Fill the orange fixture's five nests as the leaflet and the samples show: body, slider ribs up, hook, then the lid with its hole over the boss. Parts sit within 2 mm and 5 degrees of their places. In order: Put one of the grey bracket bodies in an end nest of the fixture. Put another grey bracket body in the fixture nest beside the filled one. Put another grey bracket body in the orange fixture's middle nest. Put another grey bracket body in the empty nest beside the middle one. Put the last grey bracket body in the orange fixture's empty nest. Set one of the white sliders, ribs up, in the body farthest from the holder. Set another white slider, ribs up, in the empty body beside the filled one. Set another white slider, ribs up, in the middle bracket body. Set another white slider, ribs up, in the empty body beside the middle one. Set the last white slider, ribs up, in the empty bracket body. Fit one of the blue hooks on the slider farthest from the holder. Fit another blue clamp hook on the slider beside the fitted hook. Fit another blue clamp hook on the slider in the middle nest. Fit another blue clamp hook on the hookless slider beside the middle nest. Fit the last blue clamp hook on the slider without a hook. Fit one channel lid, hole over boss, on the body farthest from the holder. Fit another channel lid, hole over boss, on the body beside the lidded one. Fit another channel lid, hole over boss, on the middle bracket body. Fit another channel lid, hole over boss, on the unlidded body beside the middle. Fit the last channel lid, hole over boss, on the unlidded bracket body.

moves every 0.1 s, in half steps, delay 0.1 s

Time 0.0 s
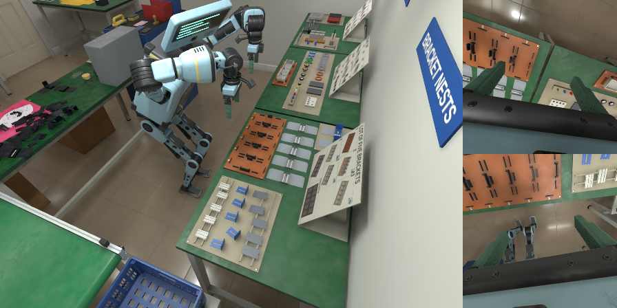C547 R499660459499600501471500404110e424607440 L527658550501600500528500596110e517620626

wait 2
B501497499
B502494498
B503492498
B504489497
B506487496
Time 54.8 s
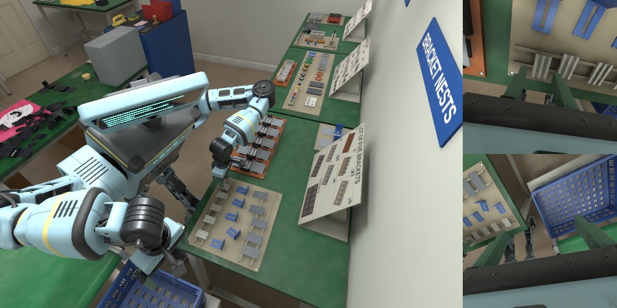C547 R459660300500600501446500416110e382607303 L488723409502600500463500407042e533648469

L500514500
L499528497
L501530498
L500524500
L500516500
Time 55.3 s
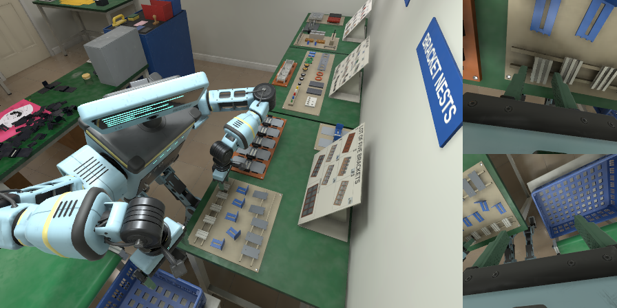C547 R459660300500600501446500416110e382607303 L488728408501600500463500407042e533651468

L500510500
hold
hold
L500500500500500500483
hold
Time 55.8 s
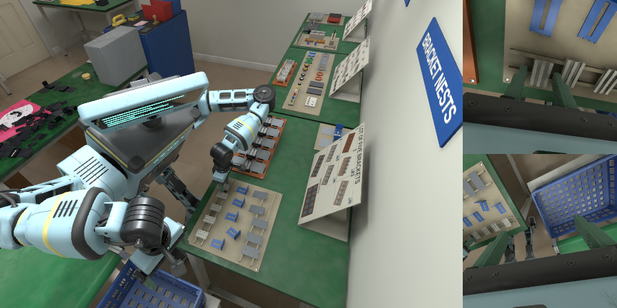C547 R459660300500600501446500416110e382607303 L488730408502600499463500407042e533652467

hold
hold
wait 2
L504484502
L509468509500504500500
L531464531500516500500e498472558
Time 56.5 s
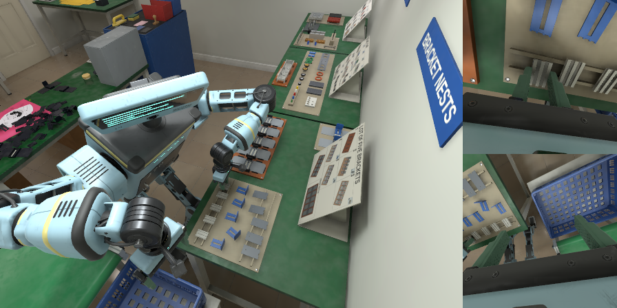C547 R459660300500600501446500416110e382607303 L489728409502600499462500407028e533650470

L554472555502526501500
L566482572501532503500
L567494582503536504500
L562498586502538501500
L560498590502538501500
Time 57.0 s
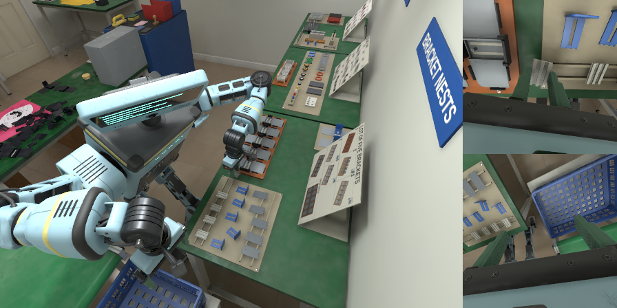C547 R459660300500600501446500416110e382606303 L502722424500600501442501419028e530649494

L557498592501538503500
L555498591501538503500
L554500593502538501500
L553500595502538501500
L548498597503540504500
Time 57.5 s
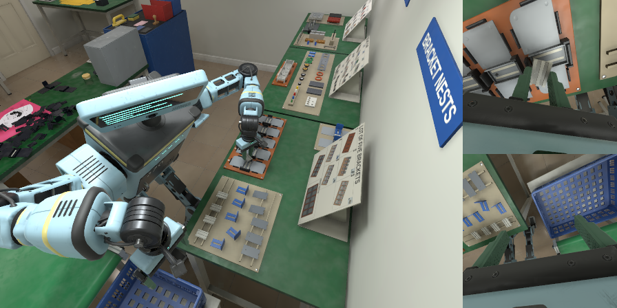C547 R459660300500600501446500416110e382606303 L520722452498600503416500446028e511657530

L548498597503540504500
L548498597502538501500e429532555
L547500598502538501500e431536547
L544498599501538503500e439534537
L546498600501538503500
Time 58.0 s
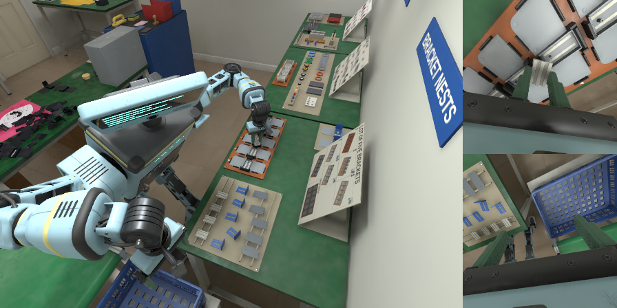C547 R459660300499600501446500416110e382607303 L531721477497600506403498476028e496664543

L545500602501538503500
L544500604503538504500
L544498604504540502500e467516514
L542500603502540501500e475516509
L539504601501536503500e483506507
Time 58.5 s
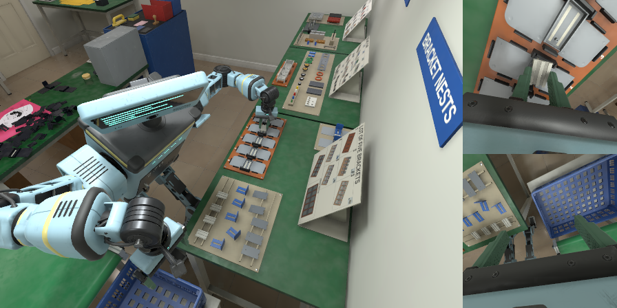C547 R459660300500600501446500416110e382606303 L543721508495600508401494514028e482670549

L536508593503534504500e488500505
L527514567503526504500e500500500
L518514542502516501500
L508510518
L503504504
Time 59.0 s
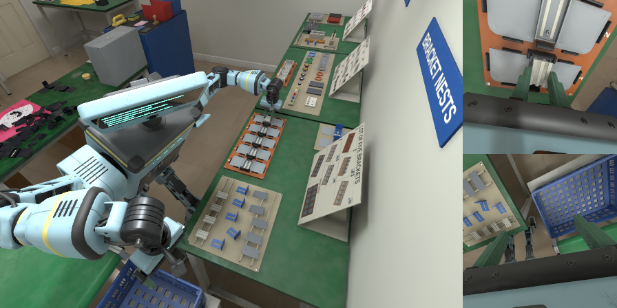C547 R459660300500600501446500416110e382606303 L550723526493599510407490536028e481670550

hold
hold
hold
L500500500
L500502500
L500506500
